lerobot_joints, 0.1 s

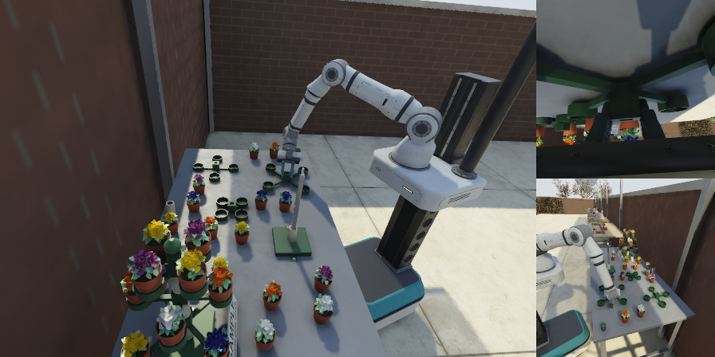R joints 57 67 91 50 62 22, 446 -316 778, 38 67 -64, -87 49 0, 32. Torso joints 561. Base. Camera 1049 650 1506, -38 -74 -55, -91 42 7
{"j1.pos": 57.0, "j2.pos": 67.2, "j3.pos": 91.4, "j4.pos": 50.3, "j5.pos": 62.3, "j6.pos": 21.5, "grip.pos": 29, "t1.pos": 561.4, "forward.pos": 0.0, "left.pos": 0.0, "turn_left.pos": 0.0}

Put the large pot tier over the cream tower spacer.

{"j1.pos": 56.5, "j2.pos": 63.1, "j3.pos": 94.1, "j4.pos": 50.0, "j5.pos": 63.0, "j6.pos": 22.8, "grip.pos": 0, "t1.pos": 561.5, "forward.pos": 0.0, "left.pos": 0.0, "turn_left.pos": 0.0}
